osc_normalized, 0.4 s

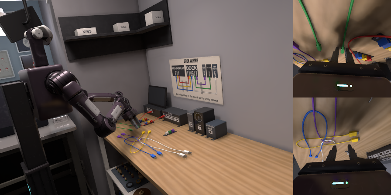R 516 -145 77, 23 -47 -85, 90 44 0, 36. L 614 5 16, 8 -52 -85, 99 16 0, 20. Base. Camera -225 -1213 554, 61 76 -22, 75 -64 -15

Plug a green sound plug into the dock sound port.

[0.000, 0.000, 0.000, 0.000, 0.000, 0.000, 0.35, 0.004, -0.003, 0.000, 0.000, 0.000, 0.000, 1.00, 0.000, 0.000, 0.000]
